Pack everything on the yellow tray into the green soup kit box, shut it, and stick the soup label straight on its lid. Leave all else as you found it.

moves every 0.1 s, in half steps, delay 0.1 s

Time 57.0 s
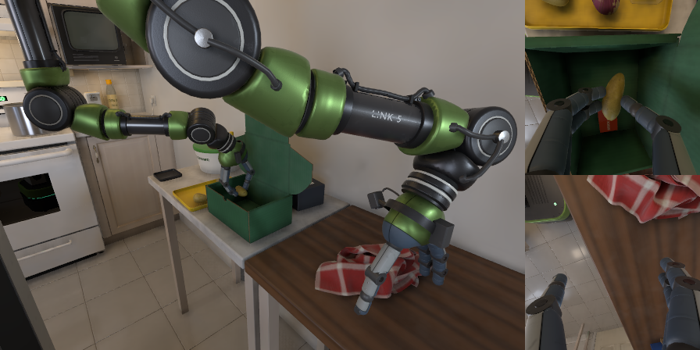C521 R552579330500600500591500542126t500425646i512574647m488574647e487495327 L483590444512599512585484549021t500519645i512483646m488479647e377521419

L500560500
L496546501
L497528500
hold
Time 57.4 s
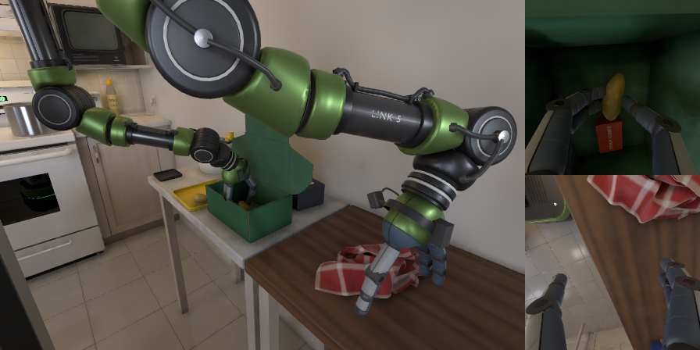C521 R552579330500600500591500542126t500425646i512574647m488574647e487495327 L484602444512599511586484548021t500519645i512483646m488479647e381520419

hold
hold
Lt500493498i500505499m500506499
Lt500498500i500502500m500502500
Lt500501500i500499500m500499500
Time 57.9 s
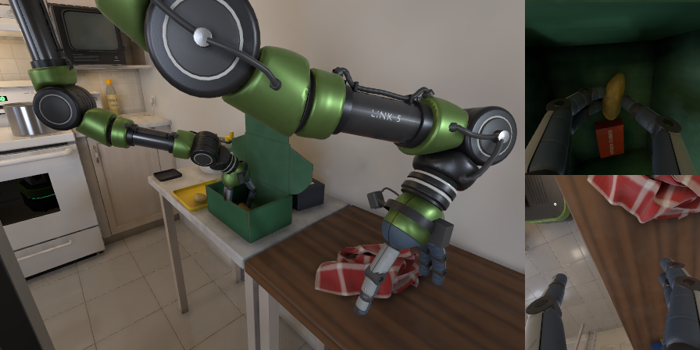C521 R552579330500600500591500542126t500425646i512574647m488574647e487495327 L484604444513599511586484548021t500519645i512483646m488479647e381520419

Lt500502500i500498500m500498500
Lt500503500i500497500m500497500
Lt500504500i500496500m500495500
Lt500509500i500491500m500494500
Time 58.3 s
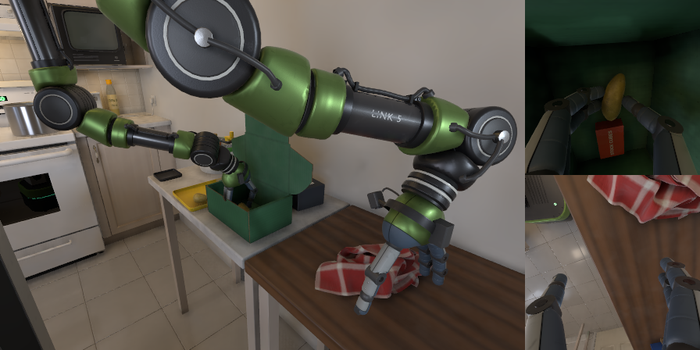C521 R552579330500600500591500542126t500425646i512574647m488574647e487495327 L484604444512599511586484548027t500522646i512480647m488477647e381520419

Lt500507500
hold
Li500497500
L497490500
